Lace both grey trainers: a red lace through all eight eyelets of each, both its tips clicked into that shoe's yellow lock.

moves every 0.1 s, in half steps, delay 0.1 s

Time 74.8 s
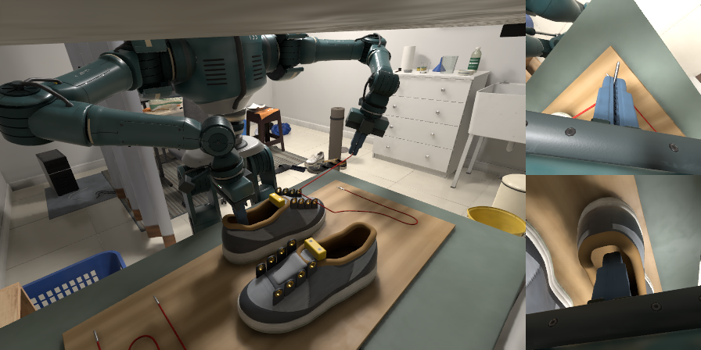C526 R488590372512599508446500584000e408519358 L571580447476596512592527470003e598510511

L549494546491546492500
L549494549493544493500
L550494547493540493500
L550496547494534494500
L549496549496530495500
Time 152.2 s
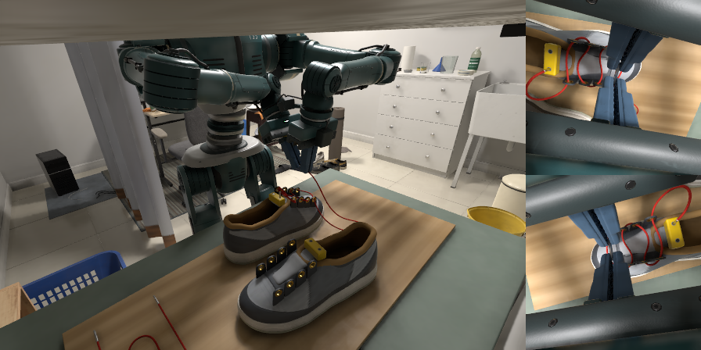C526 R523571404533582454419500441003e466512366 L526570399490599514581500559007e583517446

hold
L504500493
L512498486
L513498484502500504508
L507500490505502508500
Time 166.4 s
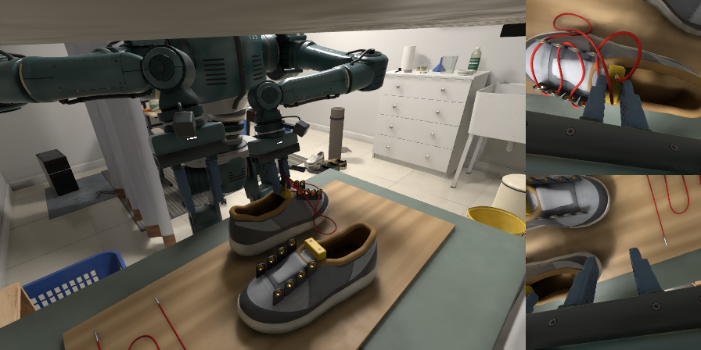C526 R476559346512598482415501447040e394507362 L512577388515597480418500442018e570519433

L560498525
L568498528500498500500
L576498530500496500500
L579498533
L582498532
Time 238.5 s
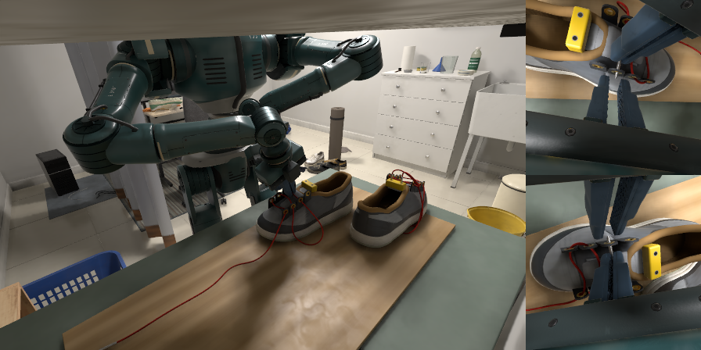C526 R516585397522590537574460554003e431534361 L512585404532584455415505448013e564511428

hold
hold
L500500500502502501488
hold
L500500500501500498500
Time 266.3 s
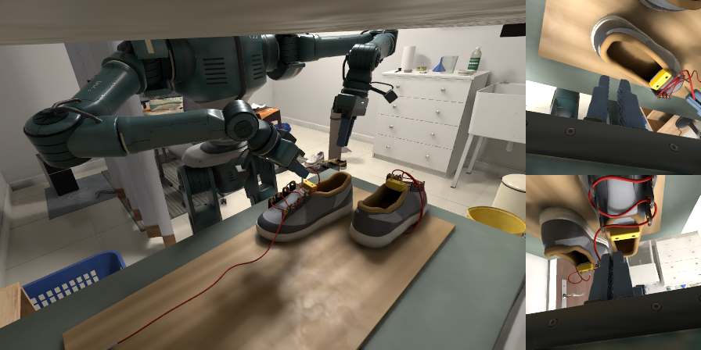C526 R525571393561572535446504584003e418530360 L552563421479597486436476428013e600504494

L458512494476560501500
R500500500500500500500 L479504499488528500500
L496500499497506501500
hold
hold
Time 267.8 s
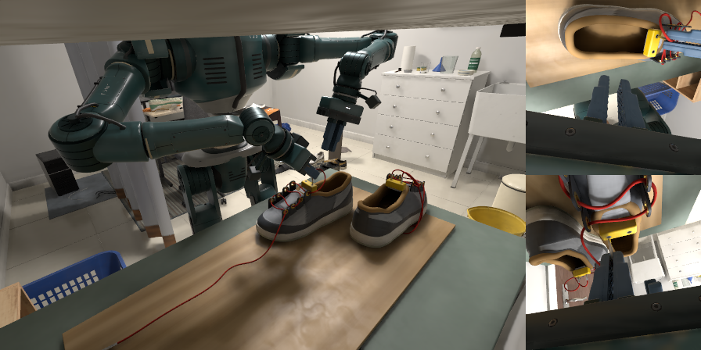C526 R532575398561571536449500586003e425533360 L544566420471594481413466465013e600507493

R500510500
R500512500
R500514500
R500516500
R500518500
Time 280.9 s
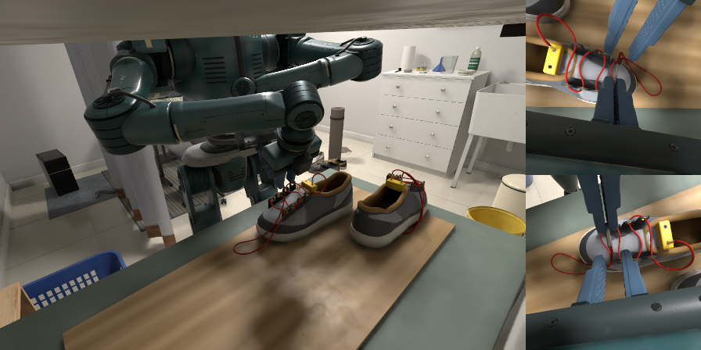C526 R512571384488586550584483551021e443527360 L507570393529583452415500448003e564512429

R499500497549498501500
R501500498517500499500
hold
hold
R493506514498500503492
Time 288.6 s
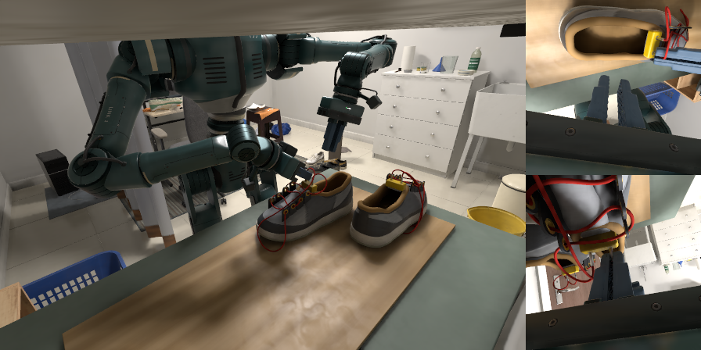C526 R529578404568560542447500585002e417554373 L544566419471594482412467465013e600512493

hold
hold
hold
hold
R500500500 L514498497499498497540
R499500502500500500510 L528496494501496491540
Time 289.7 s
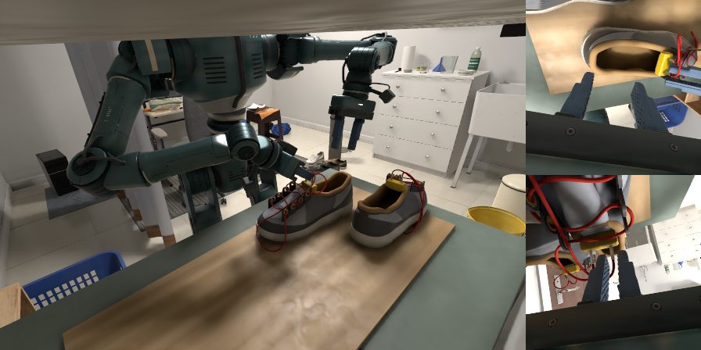C526 R528577403568561542447500585012e417553372 L555564417483597481412476460052e600510493

R473482482500500500540 L555492488502490482500
R468480479496498499540 L555494488502490482500
R465482473490494501540 L553494489501492484500
R461482465481488500537 L549492491501492484500
R458482458471484500500 L547494490500492486500
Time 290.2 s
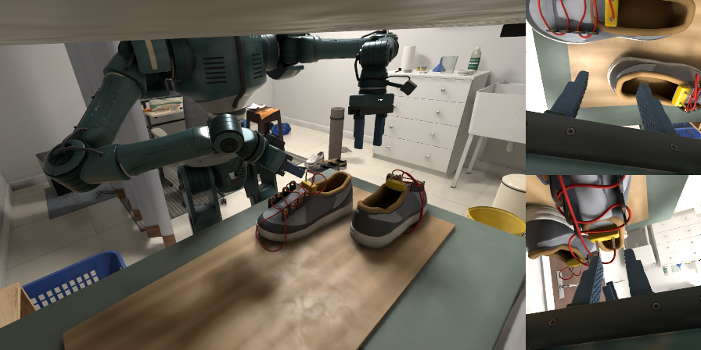C526 R520571398567562541446503584032e409547370 L570562413500598482413491451060e600508492

R455484452463478502500 L539494492500494488500
R451484444456472502500 L530496494499496490500
R446484436449464505500 L518498495500496493500
R441484430444456509500 L506498499
R438486423437448512500
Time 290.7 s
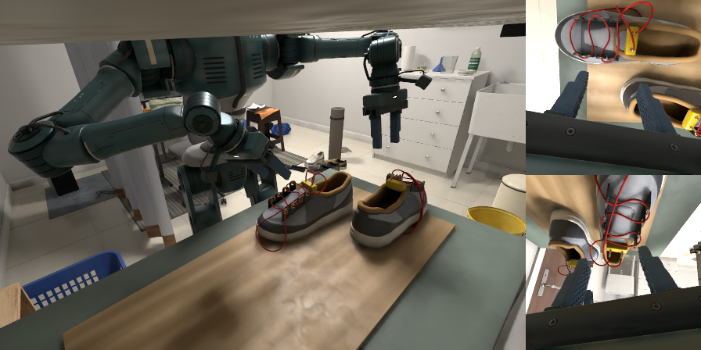C526 R505566381554579527424532557060e400533365 L580560411511598482416500446060e600507491

R435488417434442517500
R429488411434432524500
R427486407436426528500
R439490422448436528500
R452494438461448527500
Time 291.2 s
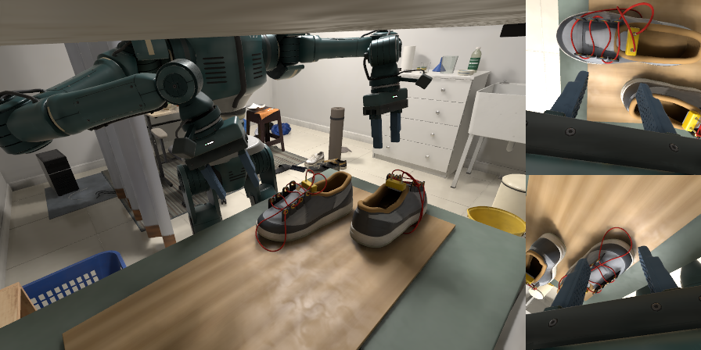C526 R485562358527596499405526482060e396522363 L580560411511598482416500446060e600507491

R458496444469454525500
R461496446473458523500
R476496467481474514500
hold
hold
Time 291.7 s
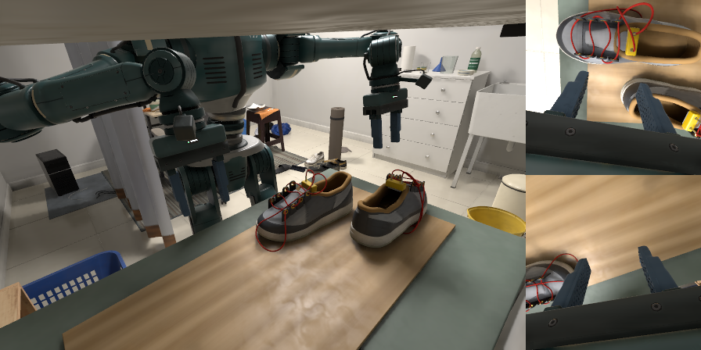C526 R476560346512598482415500447060e395519363 L580560411511598482416500446060e600507491

hold
hold
L498486513
L497472529
L497466534
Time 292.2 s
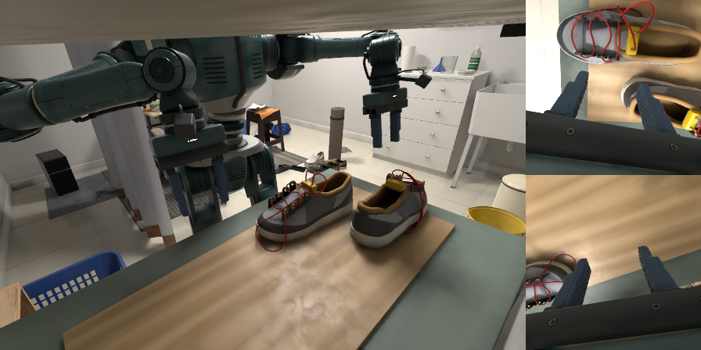C526 R476560346511598482415500447060e396519363 L580559412511598482416500446060e600506492

L495466533
L495466533
L496470531
L498482518
hold
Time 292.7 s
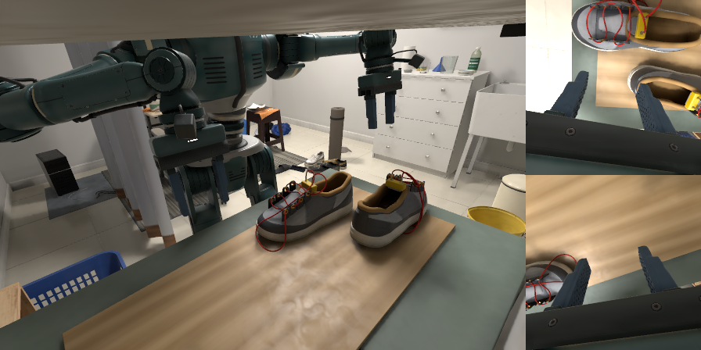C526 R476560346511598482415500447060e396519363 L579550422511598482416500446060e600504501

L500500500
hold
hold
hold
hold
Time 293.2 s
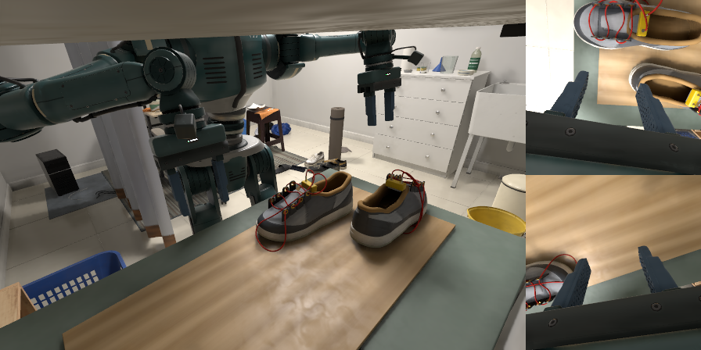C526 R476560346511598482415500447060e396519363 L579549423511598482416500446060e600503502

hold
hold
hold
hold
hold
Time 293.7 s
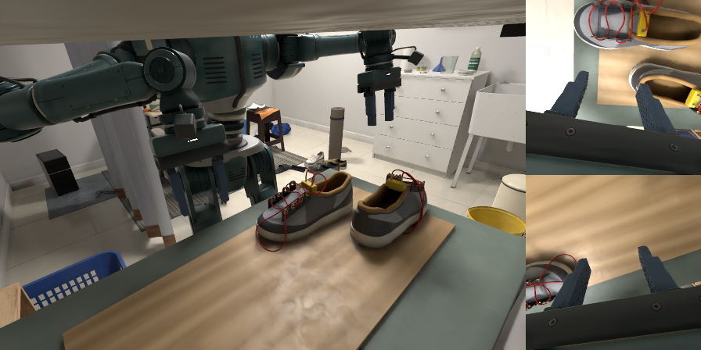C526 R476560346511598482415500447060e396519363 L579549422511598482416500446060e600503502

done
